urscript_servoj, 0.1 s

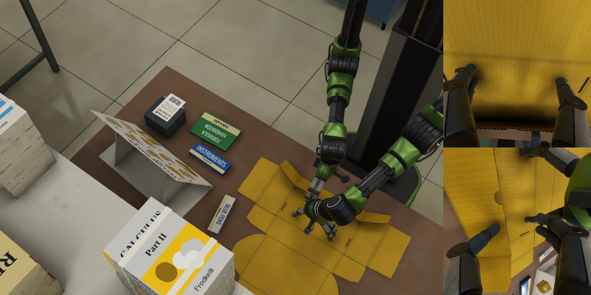R joints -26 5 90 2 -101 21, 511 -36 71, 55 4 -83, 83 7 55, 59, tips 0 -37 144, 12 39 146, -12 39 146. L joints -15 28 46 42 -69 95, 584 14 16, -4 0 -100, 5 -100 -1, 126, tips 0 75 145, 12 -74 146, -12 -74 146. Torso joints 735. Base. Camera 1324 249 1730, -40 -34 -85, -61 79 -3
servoj([-0.4531, 0.0829, 1.5642, 0.0403, -1.7587, 0.3742]) # right
rq_move(135) # right
set_thumb([0.000, -0.037, 0.144]) # right
set_index([0.012, 0.039, 0.146]) # right
set_middle([-0.012, 0.039, 0.146]) # right
servoj([-0.2601, 0.4955, 0.8052, 0.7246, -1.1994, 1.6642]) # left
rq_move(0) # left
set_thumb([0.000, 0.075, 0.145]) # left
set_index([0.012, -0.074, 0.146]) # left
set_middle([-0.012, -0.074, 0.146]) # left
set_torso([0.735])
set_base([0.000, 0.000, 0.0000])

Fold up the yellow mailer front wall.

servoj([-0.4456, 0.1016, 1.4988, 0.0342, -1.6845, 0.3656]) # right
rq_move(140) # right
set_thumb([0.000, -0.034, 0.145]) # right
set_index([0.012, 0.039, 0.147]) # right
set_middle([-0.012, 0.039, 0.147]) # right
servoj([-0.2551, 0.5130, 0.7397, 0.7455, -1.1881, 1.6355]) # left
rq_move(18) # left
set_thumb([0.000, 0.073, 0.147]) # left
set_index([0.012, -0.062, 0.150]) # left
set_middle([-0.012, -0.074, 0.147]) # left
set_torso([0.733])
set_base([0.000, 0.000, 0.0003])
